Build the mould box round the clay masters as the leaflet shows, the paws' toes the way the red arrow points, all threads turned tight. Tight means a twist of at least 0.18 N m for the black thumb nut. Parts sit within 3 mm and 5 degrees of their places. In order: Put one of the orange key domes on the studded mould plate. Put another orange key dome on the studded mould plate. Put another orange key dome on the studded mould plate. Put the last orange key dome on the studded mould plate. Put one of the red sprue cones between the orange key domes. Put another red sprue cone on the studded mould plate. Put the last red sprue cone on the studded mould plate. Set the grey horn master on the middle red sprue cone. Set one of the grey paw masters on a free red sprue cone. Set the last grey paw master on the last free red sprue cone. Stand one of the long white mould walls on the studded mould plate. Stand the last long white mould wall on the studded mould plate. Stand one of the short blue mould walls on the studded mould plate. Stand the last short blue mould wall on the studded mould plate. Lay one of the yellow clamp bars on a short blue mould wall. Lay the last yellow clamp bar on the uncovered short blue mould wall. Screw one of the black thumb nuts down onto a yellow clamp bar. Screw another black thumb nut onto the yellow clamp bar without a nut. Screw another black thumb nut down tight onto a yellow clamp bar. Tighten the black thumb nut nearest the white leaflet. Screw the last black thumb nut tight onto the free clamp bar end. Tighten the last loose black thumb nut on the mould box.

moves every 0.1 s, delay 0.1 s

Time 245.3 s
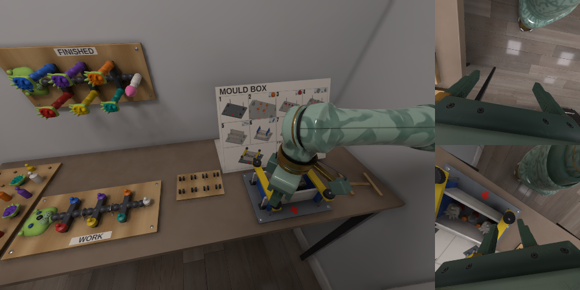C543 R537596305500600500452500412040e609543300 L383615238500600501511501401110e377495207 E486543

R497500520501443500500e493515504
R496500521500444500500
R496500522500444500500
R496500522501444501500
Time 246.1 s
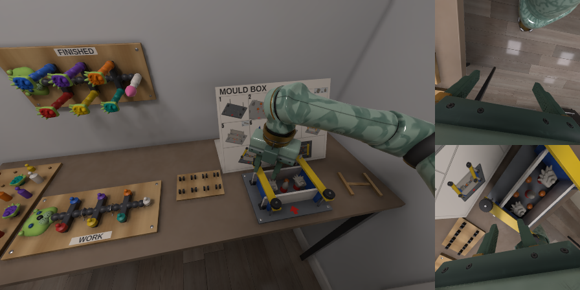C543 R534596324500600499593500463040e602555304 L383615238500600501511501401110e377495207 E486543

R496500520501444501500e486520503
R497500518501444501500e486517503
R498501516501444500500e489512503
R498506512501444500500e492511501
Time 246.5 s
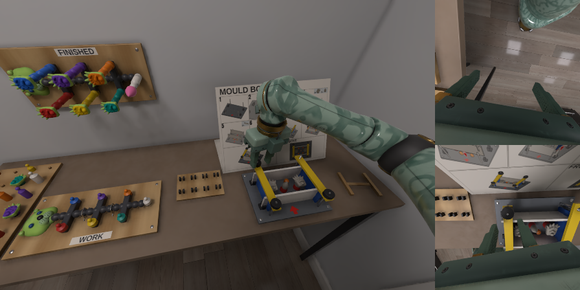C543 R532596333500600499584500554040e594563307 L383615238500600501511501401110e377495207 E486543

R499511507501444501500e495513498
R499513502501444501500e497513496
R500512500501447501460e497515495
R500507500501467500500
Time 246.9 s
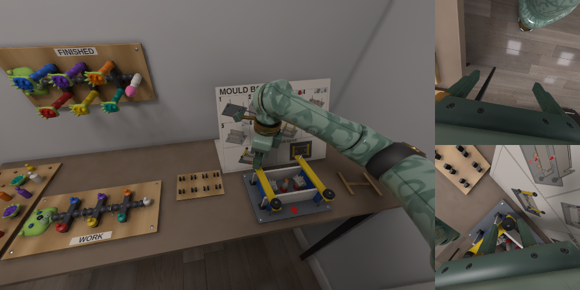C543 R531601336500600500516500599036e593569306 L383615238500600501511501401110e377495207 E486543

R499504498500488500500
hold
hold
hold
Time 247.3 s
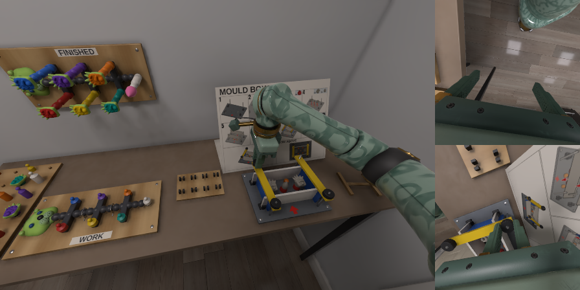C543 R531601337501600501496499600025e592570306 L383615238500600501511501401110e377495207 E486543

R499504498499523500500
R499504498499546500500
R499504498499555500500
R499504498499556500500
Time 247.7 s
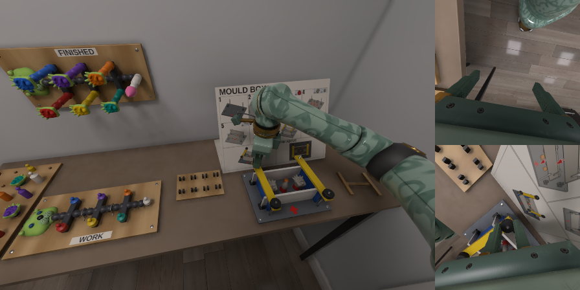C543 R531601337501600501547499588025e594565307 L383615238500600501511501401110e377495207 E486543

R499504498499556500500e504491501
R499504498499556501500
R499504498499556501500
R499504498499556501500
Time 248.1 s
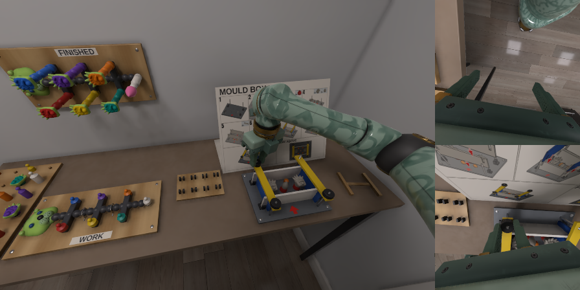C543 R532601337500600501594499535025e595561307 L383615238500600501511501401110e377495207 E486543

R499504498499556500500
R499504498499556500500
R499504498499556501500
R499504498499556501500
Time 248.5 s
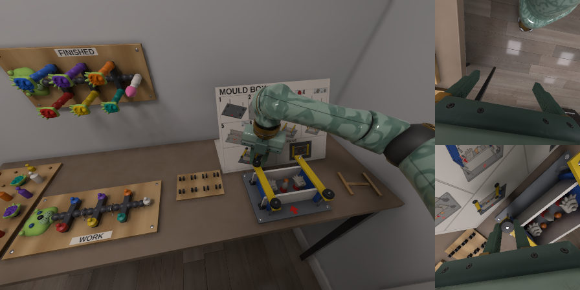C543 R532601337501600501589500455025e597556308 L383615238500600501511501401110e377495207 E486543

R499504498499556501500
R499504498499556501500
R499504498499556501500
R499504498499556501500
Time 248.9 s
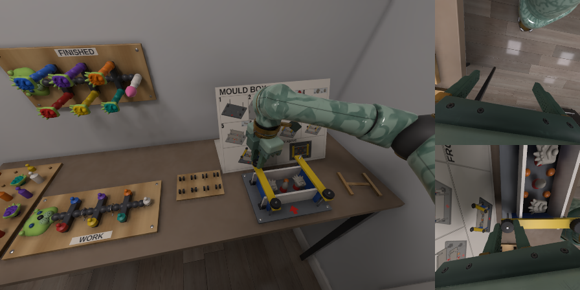C543 R532601337500600501528501404025e598551308 L383615238500600501511501401110e377495207 E486543

R499504498499556500500
R499503499499557500500
R500503499499557501500
R500502498499557501500
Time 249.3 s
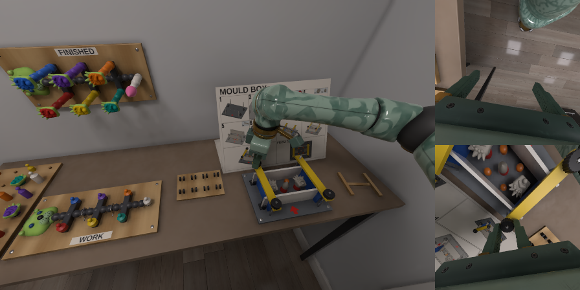C543 R531602337501600501450501413027e598546308 L383615238500600501511501401110e377495207 E486543

R500502497499558500500
R500501498500557500500
R500501498500556501500e500494500
R499500498499553501500
